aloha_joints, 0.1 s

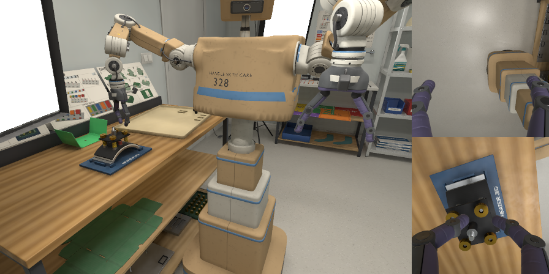R joints -12 118 3 128 -64 15 65, 259 -455 165, 0 1 -100, 33 94 1, 32, tips 0 -24 146, 0 24 147. L joints 143 35 -134 100 -74 38 -125, 389 332 284, 0 0 -100, 0 -100 0, 126, tips 0 75 146, 0 -74 147. Torso joints 504. Base. Camera 976 291 485, -83 -41 -38, -43 90 -2
[2.494, 0.612, -2.333, 1.752, -1.294, 0.662, -2.190, 1.00, 0.000, 0.075, 0.146, 0.000, -0.074, 0.147, -0.202, 2.055, 0.061, 2.239, -1.123, 0.256, 1.139, 0.25, 0.000, -0.024, 0.146, 0.000, 0.024, 0.147, 0.504, 0.000, 0.000, 0.000]

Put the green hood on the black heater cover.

[2.495, 0.612, -2.333, 1.752, -1.294, 0.662, -2.190, 1.00, 0.000, 0.075, 0.146, 0.000, -0.074, 0.147, -0.202, 2.055, 0.061, 2.239, -1.123, 0.256, 1.139, 0.61, 0.000, -0.053, 0.150, 0.000, 0.054, 0.150, 0.504, 0.000, 0.000, 0.000]
